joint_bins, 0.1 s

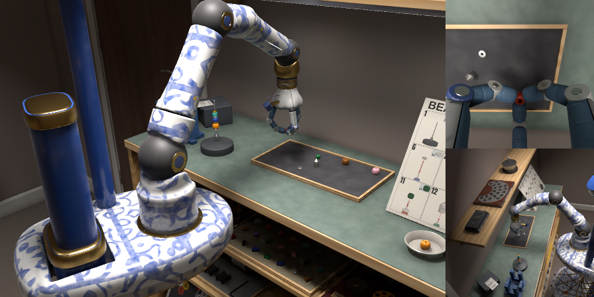R joints -25 30 -2 92 1 58 -58, 516 192 95, 1 0 -100, 17 98 0, 8, tips 0 -12 131, 11 6 132, -10 5 131. Torso joints 553. Base. Camera -231 -987 694, 37 83 -42, 90 -43 -5

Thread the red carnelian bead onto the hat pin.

121 124 130 128 127 132 137 0 128 128 128 128 128 128 128 128 128 128 128 128 128
